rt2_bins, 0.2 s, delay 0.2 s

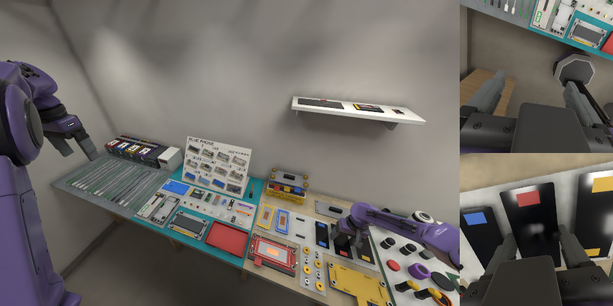R 562 -421 19, 0 0 -100, -14 -99 0, 67. L 416 568 468, 0 0 -100, 0 -100 0, 94. Base. Camera 135 18 765, 78 17 -60, 21 -98 0

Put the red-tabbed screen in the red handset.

0 127 131 152 128 128 125 81 128 128 128 128 128 128 0 128 128 128
